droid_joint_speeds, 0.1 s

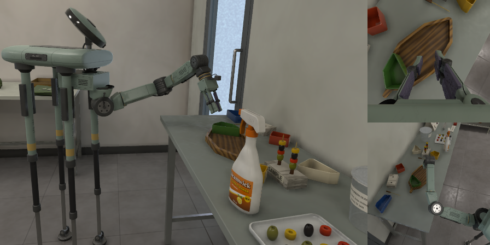R joints -36 105 65 78 86 85 -11, 867 -113 1105, 44 -31 -84, -58 -81 0, 28. Torso joints 618. Base. Camera 963 -1507 1416, -17 95 -27, 98 19 5

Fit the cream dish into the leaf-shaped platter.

[0.35, 0.01, -0.06, -0.31, -0.22, 0.11, 0.63, 0.77, 0.000, 0.000, 0.000, 0.00]
